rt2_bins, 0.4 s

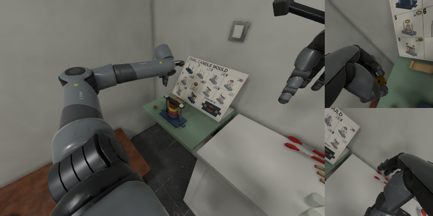R 500 68 394, 0 0 -100, 100 0 0, 96, tips 17 -13 122, 29 106 124, 6 107 125, -18 107 121. L 559 587 182, 0 0 -100, -62 -79 0, 19, tips 17 -29 124, 25 -64 124, 6 -65 125, -14 -43 56. Camera 105 66 542, 49 60 -63, 77 -64 0

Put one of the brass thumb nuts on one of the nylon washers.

0 128 128 128 128 128 128 0 128 128 128 128 128 128 128 128 128 128 128 128 94 87 124 128 128 198 243 128 128 128 128 128 128 128 128 128 128 128 128
